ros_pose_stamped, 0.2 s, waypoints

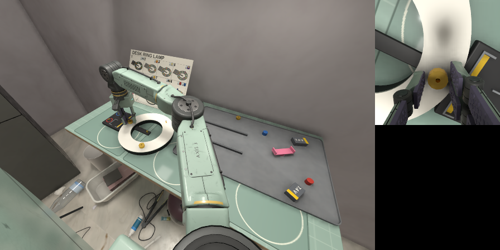R 572 556 48, 0 0 -100, -46 89 0, 31. Base. Head 28 43. Camera 229 39 520, 64 35 -68, 47 -88 0
pose: {position: {x: 0.5721, y: 0.5561, z: 0.0477}, orientation: {x: 0.235, y: -0.972, z: -0.001, w: 0.000}}
gripper: {position: 0.0313}
base: {forward: 0.0000, left: 0.0000, turn_left: 0.000}
head: {pan: 0.495, tilt: 0.750}

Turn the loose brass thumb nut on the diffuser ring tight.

pose: {position: {x: 0.5721, y: 0.5561, z: 0.0487}, orientation: {x: 0.478, y: -0.878, z: -0.001, w: 0.001}}
